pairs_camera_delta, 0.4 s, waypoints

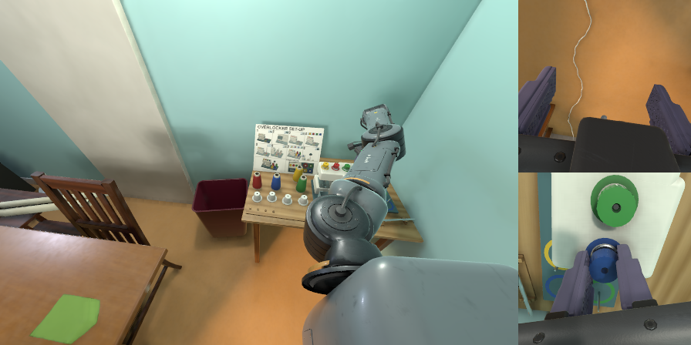R 511 -28 893, 0 72 70, -21 -68 70, 26. L -302 607 508, 0 72 69, 7 -69 72, 94. Base. Head -86 44. Camera 799, 0 -72 -69

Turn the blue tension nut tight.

R: position x=+0 y=-1 z=-1 rotation rx=+0.0 ry=+7.5 rz=+7.0 grip=+10 | L: position x=+0 y=-1 z=+1 | base forward=+0 left=+0 turn_left=+0.0
